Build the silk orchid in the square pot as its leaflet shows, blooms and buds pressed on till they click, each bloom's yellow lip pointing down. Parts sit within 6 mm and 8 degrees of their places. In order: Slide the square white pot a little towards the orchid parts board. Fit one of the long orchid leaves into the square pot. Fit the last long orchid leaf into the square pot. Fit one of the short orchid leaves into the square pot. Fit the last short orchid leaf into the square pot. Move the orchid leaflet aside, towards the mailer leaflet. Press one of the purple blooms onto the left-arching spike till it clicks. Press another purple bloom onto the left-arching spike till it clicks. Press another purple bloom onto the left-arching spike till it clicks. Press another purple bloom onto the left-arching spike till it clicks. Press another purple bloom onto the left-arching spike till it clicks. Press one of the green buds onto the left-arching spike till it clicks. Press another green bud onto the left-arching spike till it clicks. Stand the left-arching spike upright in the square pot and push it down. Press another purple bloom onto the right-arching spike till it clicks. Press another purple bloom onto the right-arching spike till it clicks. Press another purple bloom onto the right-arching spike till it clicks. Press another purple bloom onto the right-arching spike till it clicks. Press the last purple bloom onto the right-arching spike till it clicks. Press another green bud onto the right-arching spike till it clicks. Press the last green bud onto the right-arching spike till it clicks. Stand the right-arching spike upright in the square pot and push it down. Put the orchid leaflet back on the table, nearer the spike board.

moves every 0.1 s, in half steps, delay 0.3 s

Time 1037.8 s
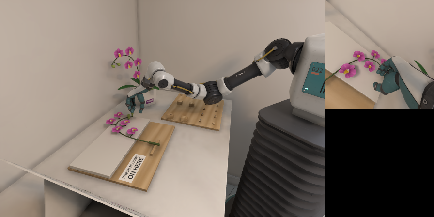C528 R473610446504600492401505513024t515527625i521565626m504566626r488566622l473568609e568591467

R522498462493460499500i500501500
R522500462493460499500m500501500
R520500461493460499500
R520500461493460499500
R520500461492460497500
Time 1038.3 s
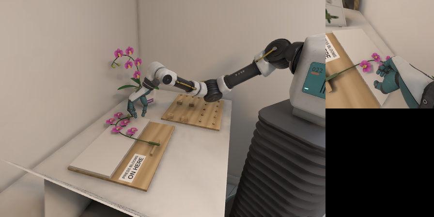C528 R478610437509599489403507478020t515529624i521564625m504564626r488565622l473568609e568590470

R519502462492460497500
R519502462493460499500
R520502461493460499500
R522504459494460497500
R520504461494460497500
